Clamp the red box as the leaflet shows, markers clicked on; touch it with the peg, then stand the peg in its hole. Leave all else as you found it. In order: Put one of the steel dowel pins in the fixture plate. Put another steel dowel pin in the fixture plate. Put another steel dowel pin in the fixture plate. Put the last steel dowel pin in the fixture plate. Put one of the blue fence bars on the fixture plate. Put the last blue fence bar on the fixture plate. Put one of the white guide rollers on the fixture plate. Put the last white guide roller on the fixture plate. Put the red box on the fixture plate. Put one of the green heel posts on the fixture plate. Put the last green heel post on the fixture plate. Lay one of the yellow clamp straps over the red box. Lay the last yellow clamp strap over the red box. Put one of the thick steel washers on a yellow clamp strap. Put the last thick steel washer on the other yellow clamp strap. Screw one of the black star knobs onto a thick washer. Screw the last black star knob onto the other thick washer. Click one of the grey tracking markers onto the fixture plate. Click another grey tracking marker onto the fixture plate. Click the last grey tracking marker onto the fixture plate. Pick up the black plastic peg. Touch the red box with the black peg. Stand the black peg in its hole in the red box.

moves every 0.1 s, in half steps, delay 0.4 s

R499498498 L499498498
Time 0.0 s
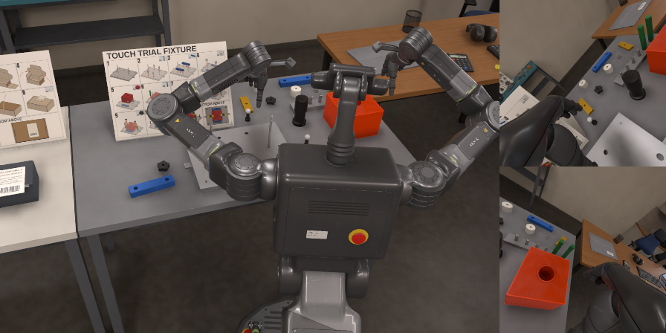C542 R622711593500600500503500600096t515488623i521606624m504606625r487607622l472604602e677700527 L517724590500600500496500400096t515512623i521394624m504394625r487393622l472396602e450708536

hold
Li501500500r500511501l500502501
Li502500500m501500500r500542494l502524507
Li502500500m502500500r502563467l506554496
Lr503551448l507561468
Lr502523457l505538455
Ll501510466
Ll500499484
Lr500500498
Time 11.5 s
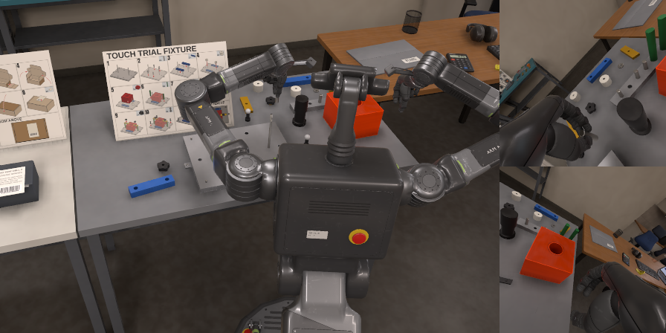C542 R628718572500600500504500600030t515525624i523569625m506569625r490540567l479539559e690690502 L529736608500600501504501400004t516463624i524445625m506444626r490458556l478458551e462704544

L451564458
R499498498 L475548478
L492524492
hold
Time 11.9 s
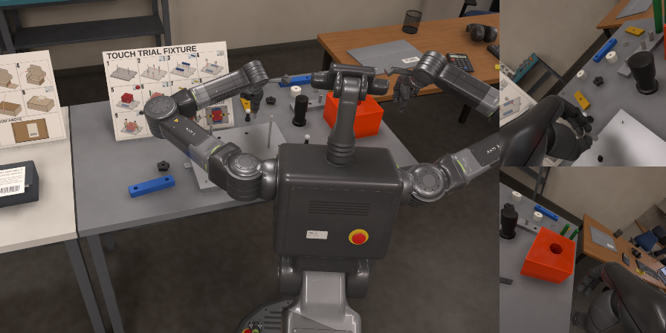C542 R628718572500600500504500600030t515525624i523569625m506569625r490540567l479539559e690690502 L511746593500600500504500400004t516463624i524445625m506444626r490458556l478458551e444710529

hold
hold
hold
hold
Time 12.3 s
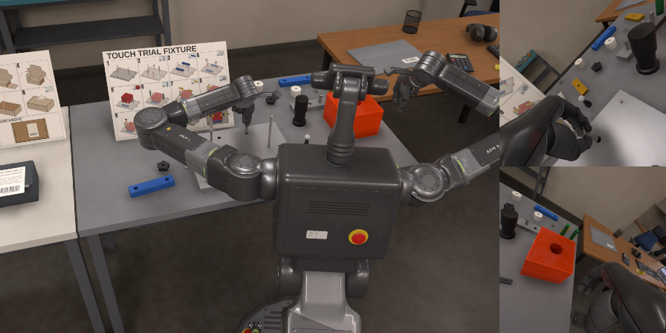C542 R628718572500600500504500600030t515525624i523569625m506569625r490540567l479539559e690689502 L508753591500600500504500400004t516463624i524445625m506444626r490458556l478458551e441713525

hold
L502498499
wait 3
L499500498
L498502496501500502500
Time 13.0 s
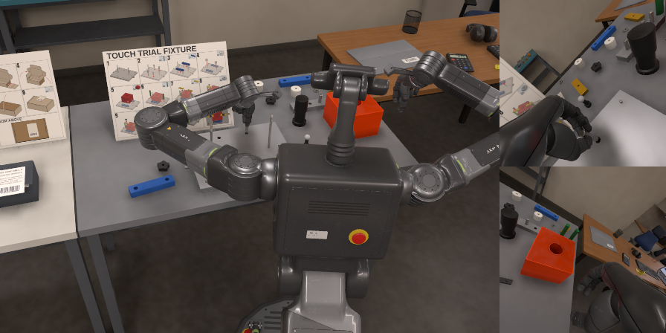C542 R628718572500600500504500600030t515525624i523569625m506569625r490540567l479539559e690689502 L508753591500600500504500400004t516463624i524445625m506444626r490458556l478458551e441713526

L498504496
L498506496
L499510498
L499510498
L499510498
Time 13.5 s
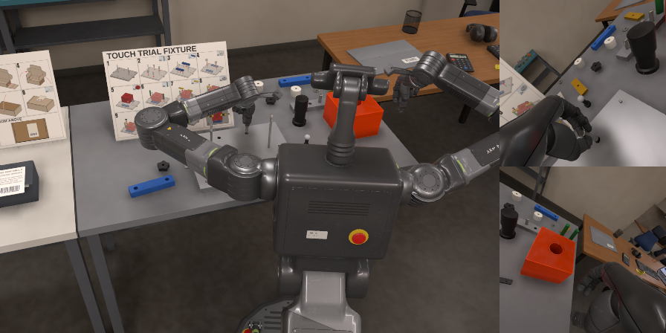C542 R628718572500600500504500600030t515525624i523569625m506569625r490540567l479539559e690689502 L508754591499600500504500400004t516463624i524445625m506444626r490458556l478458551e441713526

L499510498
L499510498
L499510498
L499510498
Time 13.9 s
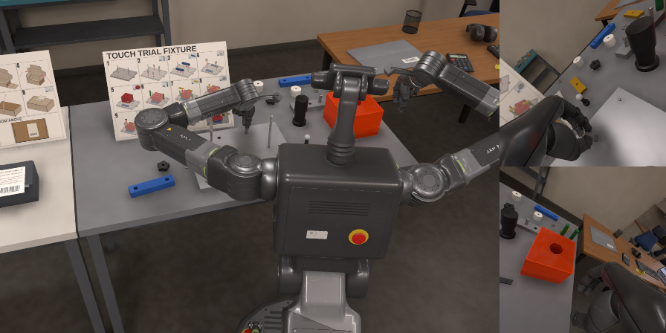C542 R628718572500600500504500600030t515525624i523569625m506569625r490540567l479539559e690689502 L508756591499600500504500400004t516463624i524445625m506444626r490458556l478458551e441714526

L501508497
hold
hold
Lt500491497i500503499m499506497r500499500
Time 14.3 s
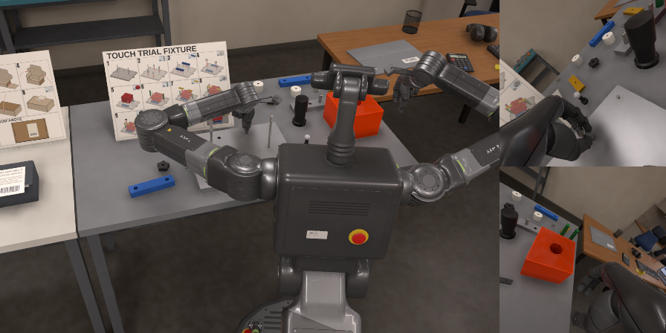C542 R628718572500600500504500600030t515525624i523569625m506569625r490540567l479539559e690689502 L508759591499600500504500400004t516463624i524445625m506444626r490458556l478458551e441715525

hold
R498498501 Lt500493498m500505498
R486502517500496500500 Lt500498500i499501500m500502500
R469508540500490500500 L500498500t500501500i499499500m501499500r500501500
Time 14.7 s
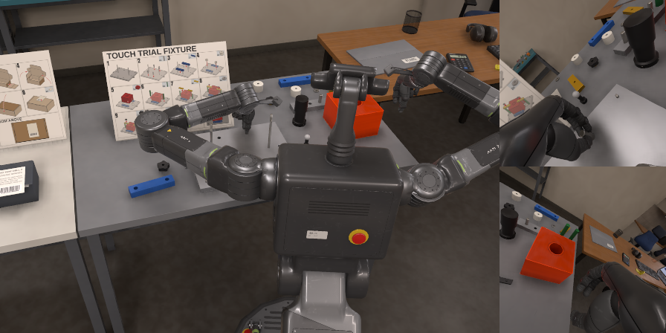C542 R628718572500600500504500600030t515525624i523569625m506569625r490540567l479539559e690689502 L508759591499600500504500400004t516463624i524445625m506444626r490458556l478458551e441715525

R451514567500486500500e464484557 L498498501t500501500i499499500m500498500
R436518587500482500500e451482572 L498494501t500502500i500498500m500498500e500492500
R427520598500480500500e440484581 L497474499t500502500i500498500m500497500
R427520598500478500500 L497446497t500505500i500495500m500494500r500500501l500500501
